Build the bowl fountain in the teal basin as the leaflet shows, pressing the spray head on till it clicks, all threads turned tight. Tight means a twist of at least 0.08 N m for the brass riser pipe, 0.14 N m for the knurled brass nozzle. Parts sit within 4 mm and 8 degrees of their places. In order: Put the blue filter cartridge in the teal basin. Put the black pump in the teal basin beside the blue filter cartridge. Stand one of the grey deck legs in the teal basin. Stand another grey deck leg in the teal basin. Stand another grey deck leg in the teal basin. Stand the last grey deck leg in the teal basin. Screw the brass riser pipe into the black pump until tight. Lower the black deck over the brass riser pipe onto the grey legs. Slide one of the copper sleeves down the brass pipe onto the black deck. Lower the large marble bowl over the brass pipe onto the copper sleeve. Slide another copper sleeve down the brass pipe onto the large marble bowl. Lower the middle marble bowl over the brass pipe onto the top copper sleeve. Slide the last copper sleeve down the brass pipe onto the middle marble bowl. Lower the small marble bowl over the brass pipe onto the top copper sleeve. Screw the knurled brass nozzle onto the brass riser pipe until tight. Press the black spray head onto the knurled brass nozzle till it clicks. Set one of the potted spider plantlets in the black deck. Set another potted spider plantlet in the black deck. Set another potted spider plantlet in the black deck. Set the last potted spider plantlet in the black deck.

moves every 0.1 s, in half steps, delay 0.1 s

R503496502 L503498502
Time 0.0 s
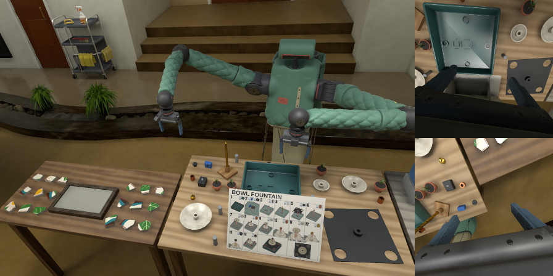C538 R431738572500600500407500538110e447671698 L587737505500600500593500462110e712698512

R503492502 L503494502
R503482502e500484481 L503484502e489492496
R503468502e500468481 L502468501e489476496
R503456502e500456481 L502454501e489464496
R503446502e502452480 L503446502e489460496
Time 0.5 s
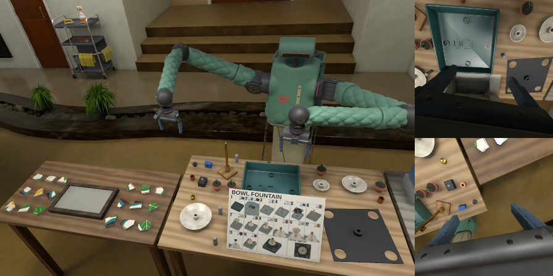C538 R431734572500600500408500538110e447668698 L587733505500600500593500462110e712695512

R503446502e502452480 L503448502e490460497
R503452502e501454479 L504454500e489464496
R502454501e500454481 L504456500e489464496
R502452501e500452481 L502452501e489462496
R503450502e500452481 L502452501e489460496
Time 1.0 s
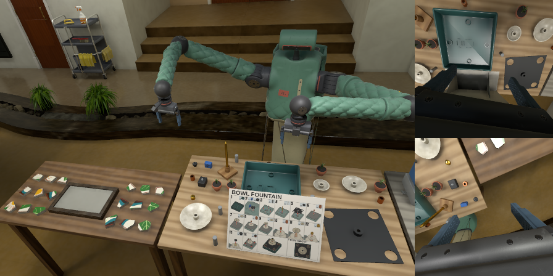C538 R431722572500600500408500538110e447657698 L587720505500600500593500462110e712683512

R504450505e500452481 L503452502e490460497
R503452502e501452479 L505454503e490460497
R503454502e501454479 L503456502e489462496
R503456502e501456479 L503458502e489464496
R503458502e501456479 L502458501e489466496
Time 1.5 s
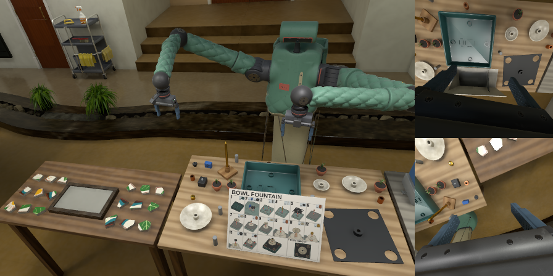C538 R431710572500600500408500538110e447645698 L587709505500600500593500462110e712672512

R503462502e499458478 L503462502e489468496
R503468502e496460479 L503470502e490470494
R503480502e498474480 L503482502
hold
hold
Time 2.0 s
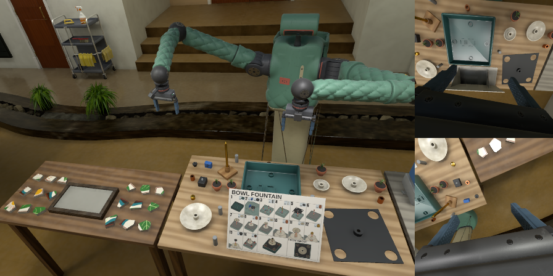C538 R431704572500600500408500538110e447636698 L587702506500600500593500462110e712662512

R502494501
hold
hold
B500498500
B500495500
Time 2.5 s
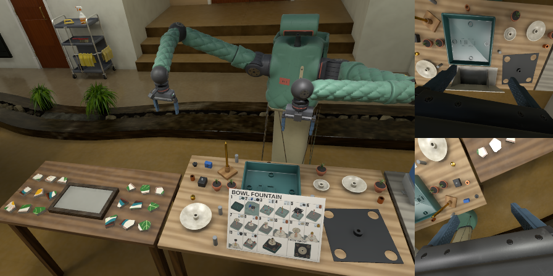C538 R430704572500600500408500538110e447636698 L587702505500600500593500462110e712663512

B499490500
B499485500
B499479500
B499474500
B499470500
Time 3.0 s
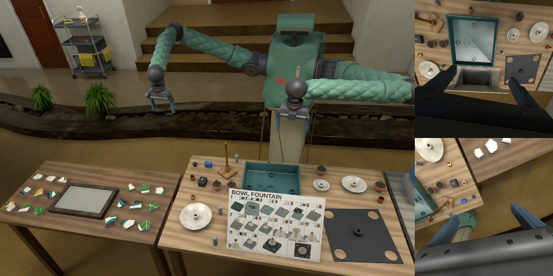C538 R424703575500600500408500538110e441636701 L580702509500600500593500462110e706663515

B499466500
B498461500
B498458501
B498454500
B498452500
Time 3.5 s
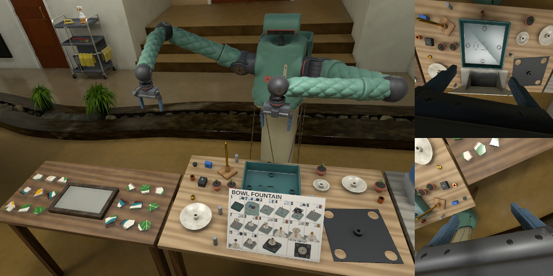C538 R406704583500600500407500538110e424636709 L562702517500600500593500462110e690663522

B498449500
B497446500
B497445500
B498444500
B498443500
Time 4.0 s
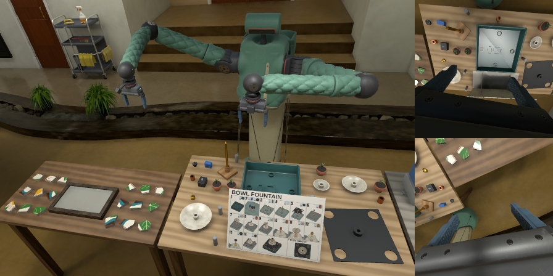C538 R381704595500600500407500538110e400636720 L537702529500600500593500462110e665663534

B497443500
B497444500
B497443500
B498443500
B498445500
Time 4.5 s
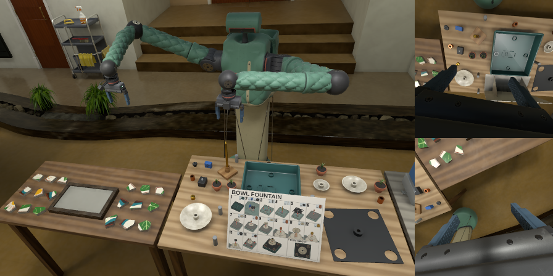C538 R354703607500600500407500538110e373636732 L510702541500600500593500462110e639663547

B498448500
B497450500
B498453500
B498457500
B498460500
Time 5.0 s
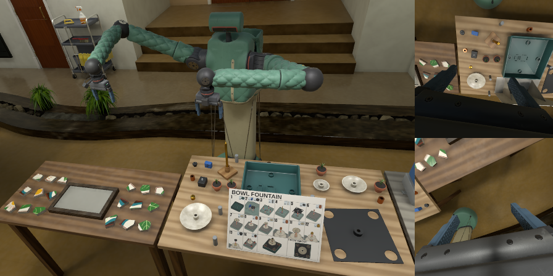C538 R330704618500600500407500538110e348636744 L486702552500600500593500462110e614663558

B498463501
B499468500
B499471500
B499477500
B499482500
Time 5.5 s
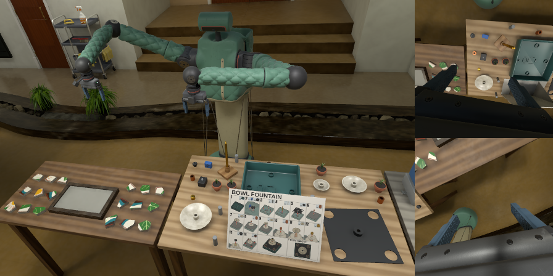C538 R314704625500600500407500538110e331636751 L470702559500600500593500462110e597663566

B499487500
B500492500
hold
hold
hold
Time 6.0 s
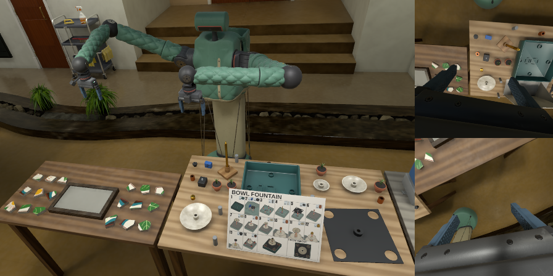C538 R310703628500600500407500538110e326636754 L466702561500600500593500462110e592663568

hold
hold
L505518508500488500460
R503496502 L509542512503474499460
L514570515504456500465
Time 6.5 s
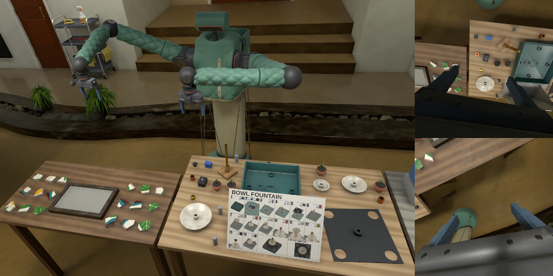C538 R309704628500600500407500538110e326636754 L466705562501600501595500468091e592663568

L515588518504440500500e504536493
L517592519504430500500e508534495
L515586523506424501500e509534496
L513580522508422502500e514538496
L511576520507422504500e511536497
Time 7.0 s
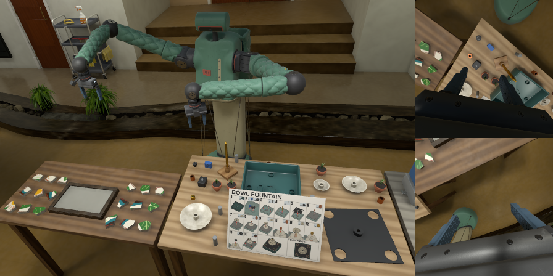C538 R310704627500600500407500538110e326636754 L469727567499600505597500526067e596671568

L510572518505424503500
L511570516504422505500
L510566515504422505500
L511566513503422506500e513530501
L509566512503422506500
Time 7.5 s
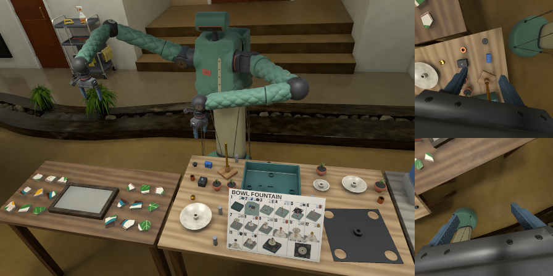C538 R310703627500600500407500538110e326636754 L471747571491599506556500583067e602679568

L509564512502424508500
L508568514500424507500
L509568512500422507500
L510568511500424507500e501536498
L513570510498424508500e497536498
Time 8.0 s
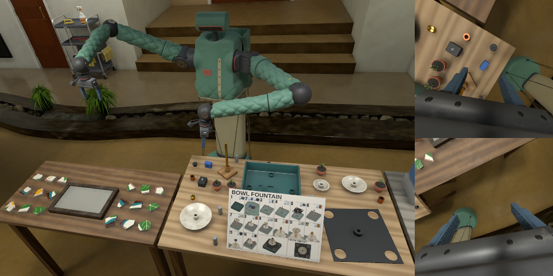C538 R310704627500600500407500538110e326636754 L473765574483599498490500599067e607688569

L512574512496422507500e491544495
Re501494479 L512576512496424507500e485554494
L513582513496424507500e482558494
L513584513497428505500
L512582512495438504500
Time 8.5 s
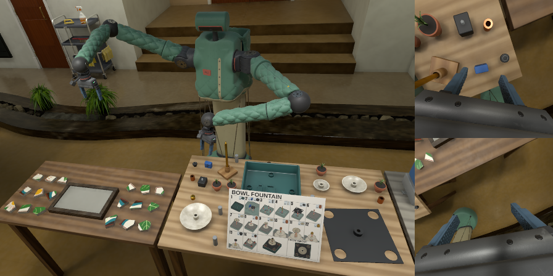C538 R310704627500600500407500538110e326636754 L476786576484597483428500570067e606699569

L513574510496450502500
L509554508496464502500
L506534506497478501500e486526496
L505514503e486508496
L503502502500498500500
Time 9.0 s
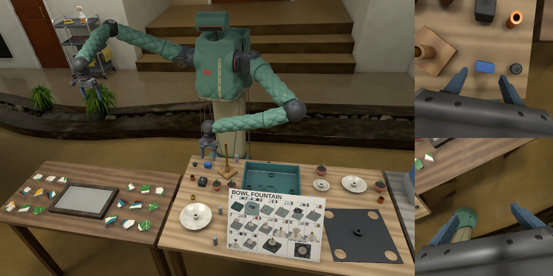C538 R310703627500600500407500538110e326636754 L478801578490597476409500541067e602713568

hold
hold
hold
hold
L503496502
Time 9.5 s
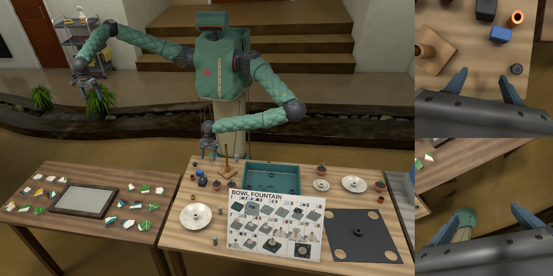C538 R310704627500600500407500538110e326636754 L478801578490597476409500541067e602712568

hold
L503496502
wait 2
L504476500
L508450498501500498500
L515414495503500499500e513456501
L519392491505500499500e524438503
